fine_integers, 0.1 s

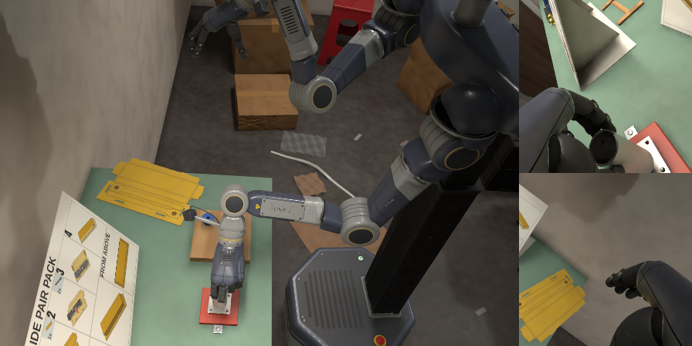R 541 -117 519, 0 0 -100, 100 0 0, 96, tips 15 -12 123, 21 106 124, 4 106 125, -13 107 122, -28 104 102. L 537 289 120, 0 -1 -100, -14 -99 1, 30, tips 15 -24 124, 24 -69 126, 6 -68 124, -10 -40 62, -21 -40 56. Base. Camera 546 842 1173, -9 -66 -75, -100 6 7
54096,-11692,51916,-22211,-22205,36,9600,1492,-1204,12306,2112,10566,12424,394,10633,12532,-1256,10669,12163,-2816,10436,10223,53740,28902,12009,31252,-2221,42,2956,1505,-2414,12414,2362,-6928,12555,617,-6811,12444,-1005,-4037,6158,-2078,-3989,5591,0,0,0

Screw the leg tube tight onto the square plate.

54111,-11651,51914,-22218,-22210,51,9600,1492,-1200,12307,2112,10562,12425,393,10631,12533,-1256,10666,12164,-2816,10434,10224,53807,28903,11948,30008,-9207,3,1474,1657,-4316,11914,2266,-5780,12255,617,-6165,12241,-1007,-4084,5892,-2080,-3979,5390,-7,0,-1
